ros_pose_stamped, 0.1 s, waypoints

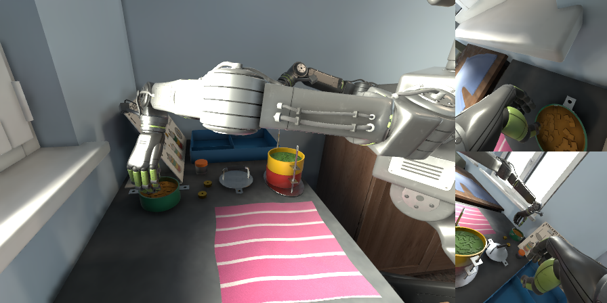R 518 39 203, 4 42 -91, 9 90 42, 34, tips 15 22 125, 21 72 125, 4 72 125, -12 72 122, -28 74 109. L 494 526 101, 10 -22 -97, 46 -86 24, 27, tips 15 -25 124, 21 -68 125, 4 -68 125, -13 -68 122, -28 -71 110. Base. Camera -31 707 420, 69 -59 -41, -65 -76 -1
right_pose: {position: {x: 0.5178, y: 0.0393, z: 0.2028}, orientation: {x: 0.051, y: 0.976, z: 0.214, w: 0.010}}
right_gripper: {position: 0.0344}
right_thumb: {thumb_x: 0.0150, thumb_y: 0.0222, thumb_z: 0.1246}
right_index: {index_x: 0.0209, index_y: 0.0716, index_z: 0.1253}
right_middle: {middle_x: 0.0041, middle_y: 0.0717, middle_z: 0.1253}
right_ring: {ring_x: -0.0124, ring_y: 0.0719, ring_z: 0.1218}
right_little: {little_x: -0.0278, little_y: 0.0745, little_z: 0.1090}
left_pose: {position: {x: 0.4937, y: 0.5259, z: 0.1010}, orientation: {x: 0.963, y: 0.239, z: 0.022, w: 0.121}}
left_gripper: {position: 0.0271}
left_thumb: {thumb_x: 0.0150, thumb_y: -0.0255, thumb_z: 0.1241}
left_index: {index_x: 0.0213, index_y: -0.0676, index_z: 0.1252}
left_middle: {middle_x: 0.0040, middle_y: -0.0676, middle_z: 0.1254}
left_ring: {ring_x: -0.0125, ring_y: -0.0680, ring_z: 0.1217}
left_little: {little_x: -0.0276, little_y: -0.0705, little_z: 0.1096}
base: {forward: 0.0000, left: 0.0000, turn_left: 0.000}

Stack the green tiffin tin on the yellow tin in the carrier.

right_pose: {position: {x: 0.5177, y: 0.0391, z: 0.2028}, orientation: {x: 0.049, y: 0.976, z: 0.213, w: 0.017}}
right_gripper: {position: 0.0339}
right_thumb: {thumb_x: 0.0152, thumb_y: 0.0226, thumb_z: 0.1242}
right_index: {index_x: 0.0209, index_y: 0.0708, index_z: 0.1254}
right_middle: {middle_x: 0.0041, middle_y: 0.0710, middle_z: 0.1254}
right_ring: {ring_x: -0.0124, ring_y: 0.0723, ring_z: 0.1217}
right_little: {little_x: -0.0277, little_y: 0.0743, little_z: 0.1089}
left_pose: {position: {x: 0.4986, y: 0.5349, z: 0.0946}, orientation: {x: 0.960, y: 0.252, z: 0.025, w: 0.119}}
left_gripper: {position: 0.0277}
left_thumb: {thumb_x: 0.0149, thumb_y: -0.0253, thumb_z: 0.1248}
left_index: {index_x: 0.0214, index_y: -0.0684, index_z: 0.1252}
left_middle: {middle_x: 0.0040, middle_y: -0.0686, middle_z: 0.1255}
left_little: {little_x: -0.0276, little_y: -0.0707, little_z: 0.1096}
